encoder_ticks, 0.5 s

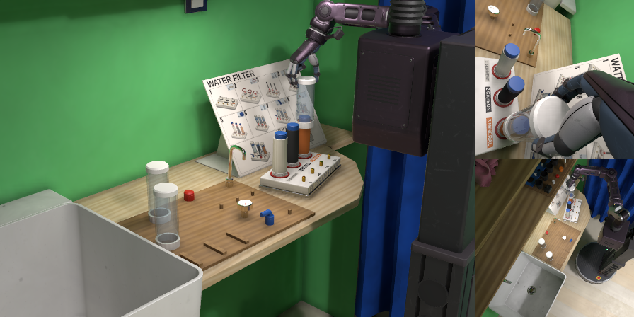R joints 102 72 -101 85 111 -71 -44, 482 -360 265, -10 -15 -98, 58 79 -17, 49, tips 13 8 105, 20 70 105, 6 70 105, -8 35 47, -18 35 42. Torso joints 719. Base. Camera -451 1211 733, 56 -75 -36, -80 -60 0
3212,2864,901,3016,3316,1243,1549,49,13,8,105,20,70,105,6,70,105,-8,35,47,-18,35,42,719,0,0,2048

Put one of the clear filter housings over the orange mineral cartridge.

3099,2866,888,3019,3308,1366,1507,34,14,27,103,19,60,104,6,59,103,-9,35,47,-18,35,42,719,0,0,2048
